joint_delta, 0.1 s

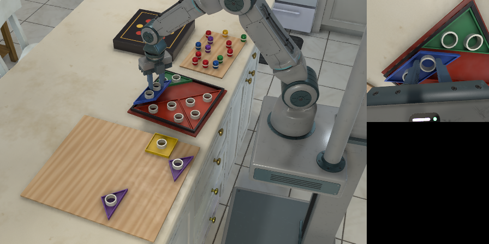R joints -8 30 -16 104 11 47 33, 560 -41 54, 1 0 -100, -73 -68 -1, 32. Torso joints 535. Base. Camera 142 1175 1096, 18 -70 -69, -97 -25 0

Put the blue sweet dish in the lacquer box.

R502506502503503491498490 B500500500
